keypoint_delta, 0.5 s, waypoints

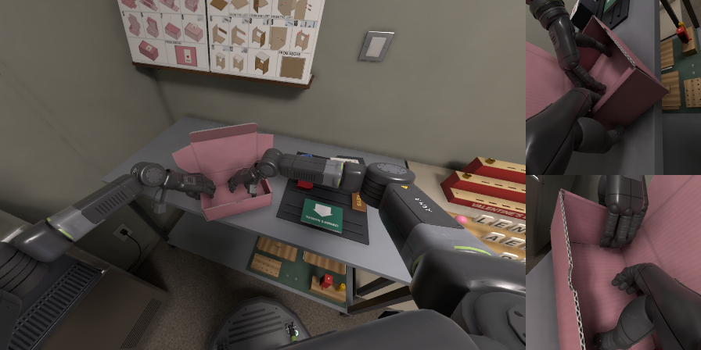R -75 566 429, -1 100 1, -92 -1 39, 79, tips 15 0 124, 21 94 126, 4 94 125, -13 95 122, -28 95 107. L -231 557 404, -7 97 23, -96 0 -29, 18, tips 22 -47 122, 22 -80 128, 3 -79 128, -14 -77 123, -36 -85 111. Base. Head -12 44. Camera 1382, 1 73 68, 100 -1 0

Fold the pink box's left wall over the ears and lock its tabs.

R501507500498499500507502496t500501500i500499500m499499501r500500500l500500500 L498501500517499505483499495t497470483i500511499m500508499r501513498l500500500 B500500500
